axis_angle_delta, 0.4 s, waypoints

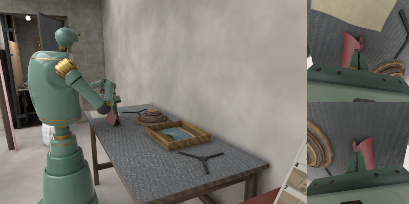R 387 -31 106, 18 0 -98, -98 1 -18, 2. L 389 167 108, 17 0 -99, 99 0 17, 2. Base. Camera -25 -1593 540, 41 88 -22, 90 -43 -1

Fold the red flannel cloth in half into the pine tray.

right position: 1.7 -1.4 4.1; rotation: 0.00 -1.00 0.00 8.6; gripper: 0.1
left position: 1.5 -1.4 4.1; rotation: -0.01 -1.00 -0.01 8.7; gripper: 0.2
base: 0.0 0.0 0.0
